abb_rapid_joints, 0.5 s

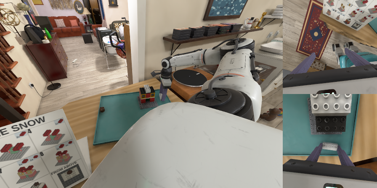R joints 57 103 -83 87 99 -65 -50, 264 -649 26, 0 0 -100, 54 -84 0, 63. L joints -2 128 44 119 -37 99 -130, 269 258 382, 0 0 -100, 0 -100 0, 128. Torso joints 374. Base. Head -60 40. Camera 112 -74 533, 38 -66 -65, -87 -50 0
T_ROB_R: MoveAbsJ [57.3,103.0,-83.4,87.1,99.0,-65.1,-50.3], vmax, fine, tool0;
T_ROB_R: g_MoveTo 62.5;
T_ROB_L: MoveAbsJ [-2.3,127.8,44.4,119.5,-36.8,98.9,-129.5], vmax, fine, tool0;
T_ROB_L: g_MoveTo 128.0;
Set_torso [374.1];
Set_base [0.0,0.0,0.0];
Set_head [-60.2,40.2];

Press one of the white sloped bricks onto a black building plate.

T_ROB_R: MoveAbsJ [58.1,104.6,-80.4,88.2,98.8,-68.9,-50.2], vmax, fine, tool0;
T_ROB_R: g_MoveTo 52.3;
Set_base [-0.2,0.0,0.0];
Set_head [-60.1,40.2];
